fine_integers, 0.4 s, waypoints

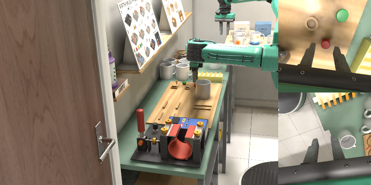R 454 -331 284, 0 0 -100, 100 -8 0, 28. L 578 -96 60, -1 1 -100, 9 -100 -1, 40. Base. Camera 69 1851 849, 38 -84 -39, -92 -38 -7
45437,-33112,28418,23103,21225,-42,2770,57765,-9627,6014,-31325,-1453,128,4021,0,0,0

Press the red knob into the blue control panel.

45396,-32989,28462,23084,21213,-59,2770,57756,-10034,5484,-31367,-1430,13,4021,1,6,-2
